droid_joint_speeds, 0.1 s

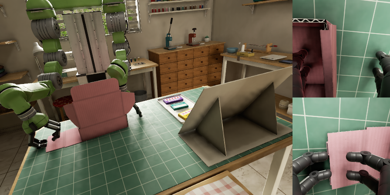R joints 10 2 41 63 140 142 19, 511 -209 6, -4 27 -96, -18 95 27, 29, tips 18 -29 130, 18 16 126, -18 16 126, -18 -26 130. L joints -10 -17 55 72 125 141 54, 459 135 15, 1 1 -100, -17 99 1, 126, tips 19 74 147, 18 -73 147, -18 -72 147, -18 74 147. Torso joints 741. Base. Camera 1206 89 453, -89 19 -41, 25 96 -9

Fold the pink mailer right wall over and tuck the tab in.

[0.01, 0.00, 0.08, -0.03, -0.07, 0.10, -0.07, 0.80, 0.000, -0.029, 0.015, 0.000, 0.027, 0.019, 0.000, 0.026, 0.019, 0.000, -0.026, 0.032, 0.00, 0.00, 0.00, 0.00, 0.00, 0.00, 0.00, 0.08, 0.000, 0.000, 0.000, 0.000, 0.000, 0.000, 0.000, 0.000, 0.000, 0.000, 0.000, 0.000, 0.000, 0.000, 0.000, 0.00]
